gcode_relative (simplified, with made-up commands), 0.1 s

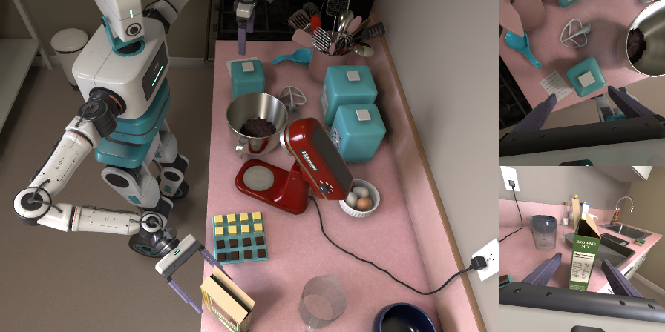R 505 -613 117, 84 -47 -28, -49 -87 0, 100. L 390 288 268, 0 0 -100, 0 -100 0, 128. Base. Camera 635 -901 1186, -10 56 -82, 98 22 3

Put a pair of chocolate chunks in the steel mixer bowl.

T1 G91 G1 X-16.7 Y9.2 Z11.3 A0.0 B0.0 C0.0 S77.5
